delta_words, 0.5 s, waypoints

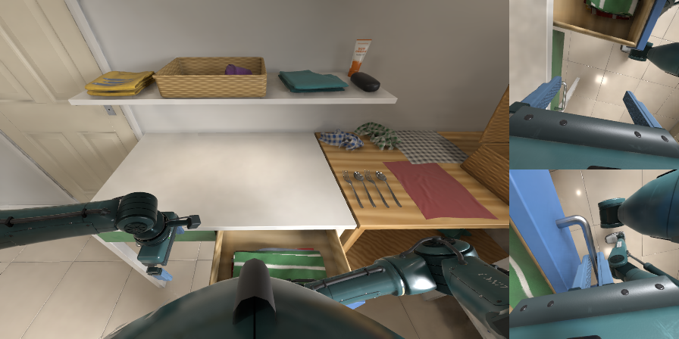R 81 654 76, 1 100 -3, 1 -3 -100, 12. L -219 499 205, 0 100 6, 2 6 -100, 110. Base. Head 0 43. Camera 1403, 0 68 73, 100 0 0

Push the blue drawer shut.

R away 5 tipaway 0 close 3 L right 0 B500500500 E501499
